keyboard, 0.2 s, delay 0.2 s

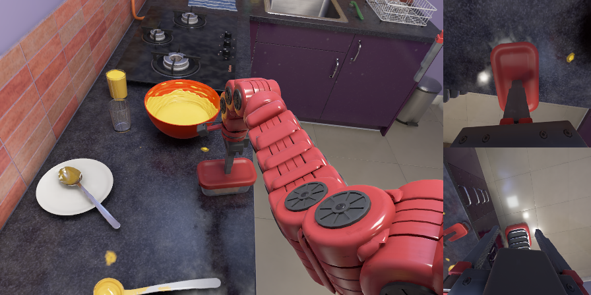R 552 353 629, 0 100 0, 93 0 -36, 80. L 84 667 586, 0 100 0, -20 0 98, 0. Camera 743, 7 70 71, 99 -10 0

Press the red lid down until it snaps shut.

-
